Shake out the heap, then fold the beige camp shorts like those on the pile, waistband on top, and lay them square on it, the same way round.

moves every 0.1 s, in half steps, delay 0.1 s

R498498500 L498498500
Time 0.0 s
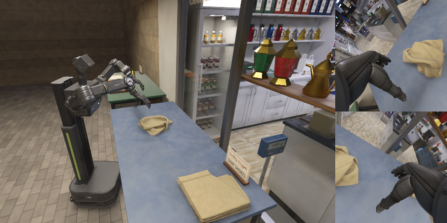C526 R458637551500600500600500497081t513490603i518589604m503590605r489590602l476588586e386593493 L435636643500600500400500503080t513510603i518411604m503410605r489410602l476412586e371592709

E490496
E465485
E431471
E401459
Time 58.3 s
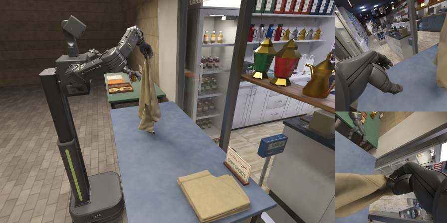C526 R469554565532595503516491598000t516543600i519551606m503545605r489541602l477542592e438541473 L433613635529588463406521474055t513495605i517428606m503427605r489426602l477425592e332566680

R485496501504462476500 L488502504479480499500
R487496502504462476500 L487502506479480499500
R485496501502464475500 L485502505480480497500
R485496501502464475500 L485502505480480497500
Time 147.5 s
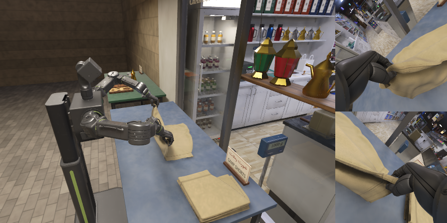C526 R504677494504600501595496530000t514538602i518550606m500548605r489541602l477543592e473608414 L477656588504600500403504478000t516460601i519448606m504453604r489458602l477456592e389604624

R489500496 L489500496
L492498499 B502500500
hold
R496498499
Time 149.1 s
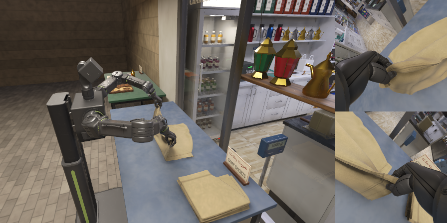C526 R507680494486599495595515529000t514538602i518550606m500548605r489541602l477543592e476607419 L484659591485599496404485477000t516460601i519448606m504453604r489458602l477456592e400603621

R548532515488500538500 L582556521492500533500
R550538516489500536500 L584564521493500525500e608536436
R550540514490500533500 L584570521496500518500
R548542515492500527500e523534572 L582572521499500504500
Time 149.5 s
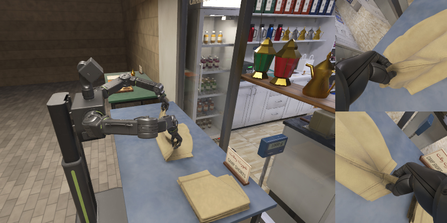C526 R515685496466593489589536527000t514538602i518550606m500548605r489541602l476542592e480609428 L496667594467594492409466478000t516460601i519448606m504453604r489458602l477456592e417606613

R546544514495500520500e520538569 L579576522503500491500
R544544514498500512500e516536563 L574576520506500479500
R541544510e512542551 L567574520508500471500
R537540509499500502500e509540546 L559566519508500471500
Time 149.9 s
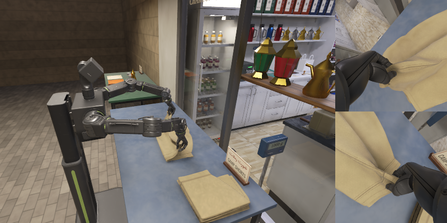C526 R521691498454588486584548525000t514538602i518550606m500548605r489541602l476542592e484614439 L508677597466594491409465478000t516460601i519448606m504453604r489458602l477456592e428614605

R530534506e506536536 L552558516508500473500
R521524506e504524531 L536542511507500479500
hold
L508510503
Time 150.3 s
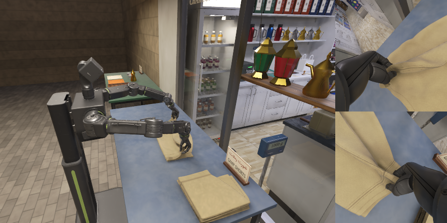C526 R527697500452587485583550525000t514538602i518550606m500548605r489541602l476542592e485619444 L518689600480598494405479477000t516460601i519448606m504453604r489458602l477456592e432621601

hold
hold
hold
R506506502 L514512503500498494500
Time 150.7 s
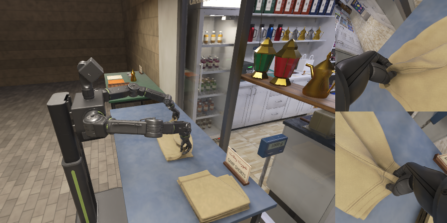C526 R528698500453587485583550525000t514538602i518550606m500548605r489541602l476542592e485620445 L520690601483598496404483477000t516460601i519448606m504453604r489458602l477456592e432622601

R513512507 L528528506503500486500
R518518509 L540540508504500482500
R520520509 L542542508506500479500
R518518509 L540540508506500479500
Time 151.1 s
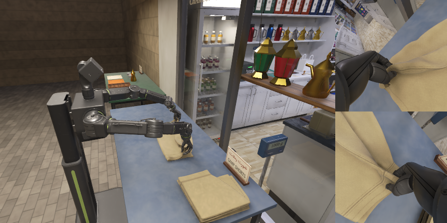C526 R530700501452587485583550525000t514538602i518550606m500548605r489541602l476542592e485622447 L524694601488599497404487477000t516460601i519448606m504453604r489458602l477456592e434626598

R517516506 L534536506506500479500i497528486
R515514505501500498500 L530532506505500480500
R515512505501500496500 L526528505504500482500
R513510505 L524524504503500484500
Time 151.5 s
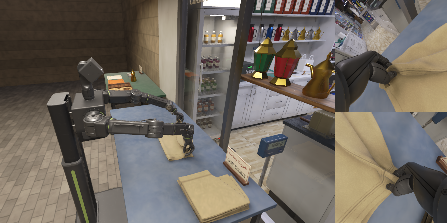C526 R534703502453587485583550525000t514538602i518550606m500548605r489541602l476542592e485625451 L531701603499600499403499477000t516460601i519448606m504453604r489458602l477456592e436633593

R513510505501500496500 L520522503505500487500
R511508504502500494500 L516518502505498487500
R510506501 L512516502505498487500
R506504502
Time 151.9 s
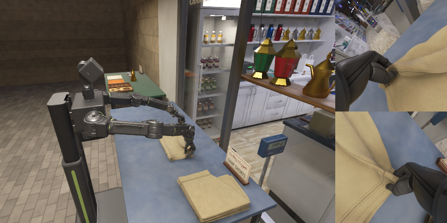C526 R536705503454588486584548526000t514538602i518550606m500548605r489541602l476542592e485627454 L535704604507600501403507476000t516460601i519448606m504453604r489458602l477456592e439638587

hold
R498500499 L496498499501500496500t503469477
hold
hold
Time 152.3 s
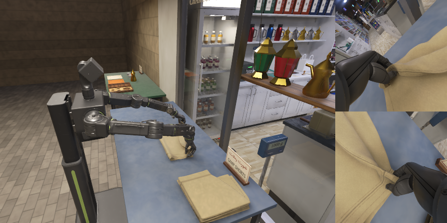C526 R537705503455588486585547526000t514538602i518550606m500548605r489541602l476542592e485628455 L536706604510599502403510476000t516460601i519448606m504453604r489458602l477456592e439640585

hold
R498498499501500492500t505534476 L496496499501500498500t503469478
R498496499503500484500t503527484i498479490m503489495r500502500l500502500 L496498499500500494500t501477486i498523490m500508496r500498500l499498500
R500496500506502479500t500505497i499493496m503498498r500508500l499507500 L498496499501500492500t498498498i498509496m499499499r500492500l499492500
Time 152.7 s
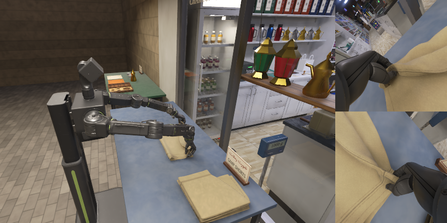C526 R537706503457589486585545526000t514538603i518550606m500548605r489541602l476542592e485628454 L537705604511599503403511476000t516460601i519448606m504453604r489458602l477456592e439640585

R500494500509500476500t499494502i499498499m502500500l500507500 L498496499501500490500t497510503i500504499m499498501l499493500
R502494501509500476500t498486502i500504499m502506500r500510500l500510500 L500494500t497518503i501497499m500491501r501492499l500490500
R504494501509500476500t498489502i500501500m501503500r500504500l501505500e502484482 L500494500503500491500t497514503i501499500m500495501r500496500l501497500
R505494504509500476500t499488501i500507500m501507500r500507500l501507500 L500494500503500491500t498513501i500493500m500493500r500492500l500493500
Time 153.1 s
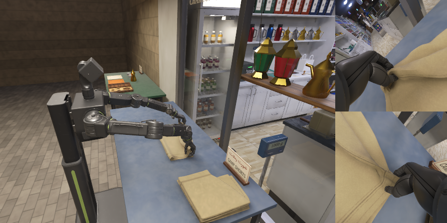C526 R538705503467594490590535527005t513532604i517550605m503550605r489550602l476550592e485625449 L537705605515599503404515476007t514469604i517449605m503450605r490450602l476448592e438640586

R507494505507500475500t500497500i500502500m500501500r500502500l500503500 L502494501503500491500t500502500i500498500m500499500r500497500l500498500
R507494505507500475500t500495500i500506500m500506500r500507500l500507500 L502494501501500490500t500504500i500494500m500494500r500493500l500493500
R509494505508500477500t500499500i500502500m500502500r500502500l500503500 L502494501501500490500t501500500i500498500m500498500r500498500l500498500
R513494505507500479500t500494500i500506500m500507500r500507500l500507499 L504492501501500490500t500506500i500493500m500494500r500493500l500493500
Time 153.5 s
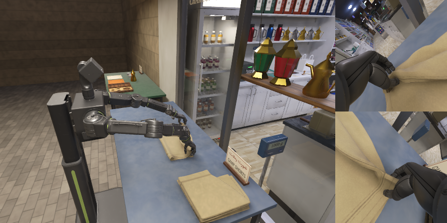C526 R540705504482598494594519528022t512522605i518557605m503556605r489557602l477558592e485622446 L539705605520598505405520477024t512479605i518443606m503442605r490443602l477441592e438640587

R519494507506500483500t500498500i500501500m500502500r500502500l500502499 L504492501502500488500t500501500i500499500m500499500r500498500l500499500
R528494510505500485500t500494500i500506500m500506500r500506500l500506500 L506490502503500486500t500506500i500494500m500494500r500494500l500494500
R534494512505500487500t500499500i500501500m500501500r500501500l500501500 L506488502503500486500t500501500i500499500m500499500r500499500l500499500
R538492513505500487500t500494500i500506500m500506500r500506500l500506500 L507486505505500487500t500506500i500494500m500494500r500494500l500494500
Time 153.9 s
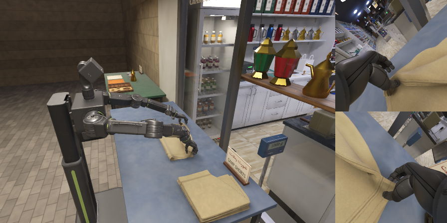C526 R544704505491600497595510529032t512517605i518561606m503562605r489562602l477564592e485622446 L541704606526596506406527477033t513483605i518438606m503438606r490437602l477436592e438641587

R536492513503500486500t500498500i500501500m500501500r500501500l500501500 L508482503505500487500t500501500i500499500m500499500r500499500l500499500
R533490510503500486500t501493500i500506500m500506500r500506500l500505500 L504480501505500485500t500506500i500495500m500495500r500495500l500495500
R525488507502500488500t501498500i500502500m500501500r500501500l500501500 L501476498503500486500t500502500i500499500m500499500r500499500l500499500
R518482504503500491500t500496500i500505500m500504500r500504500l500504500 L496472499t500504500i500496500m500496500r500496500l500496500e498478518
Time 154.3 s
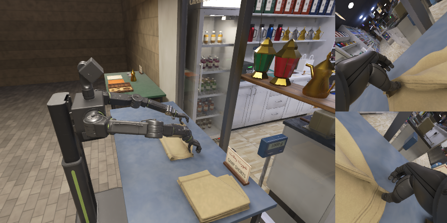C526 R550703507497600499596503529041t513513605i518566606m503566606r489566602l477568592e485624449 L543702607533594508409534478041t512488605i518434606m503434606r489433602l477431592e438641587

R512476502503500492500t500499500i500502500m500501500r500502500l500502500 L494466498498500499500t500501500i500499500m500498500r500498500l500499500e501470515
R508462501503500492500t500497500i500503500m500503500r500503500l500503500 L493458495498500506500t500503500i500497500m500497500r500497500l500498500e502460513
R504450499l500502500 L491452495497500508500l500498500
R503436499502500494500t500498500r500502500 L487442495499500510500
